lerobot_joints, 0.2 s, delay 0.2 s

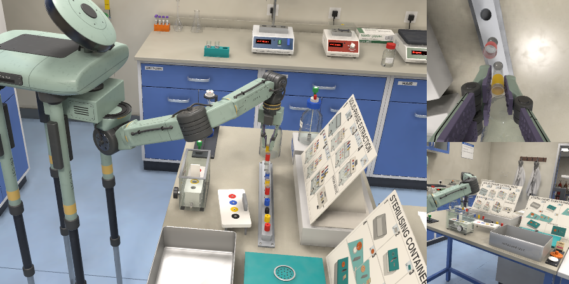R joints 19 113 -88 82 113 -95 155, 734 235 124, 0 0 -100, -100 1 0, 15. Torso joints 612. Base. Camera 992 -1361 1026, -25 84 -49, 95 30 3
{"j1.pos": 18.9, "j2.pos": 113.2, "j3.pos": -87.8, "j4.pos": 81.9, "j5.pos": 112.7, "j6.pos": -95.2, "j7.pos": 155.3, "grip.pos": 12, "t1.pos": 611.9, "forward.pos": 0.0, "left.pos": 0.0, "turn_left.pos": 0.0}

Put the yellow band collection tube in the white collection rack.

{"j1.pos": 18.7, "j2.pos": 119.5, "j3.pos": -83.6, "j4.pos": 75.6, "j5.pos": 117.5, "j6.pos": -102.5, "j7.pos": 152.3, "grip.pos": 7, "t1.pos": 612.2, "forward.pos": -0.1, "left.pos": 0.3, "turn_left.pos": 0.0}
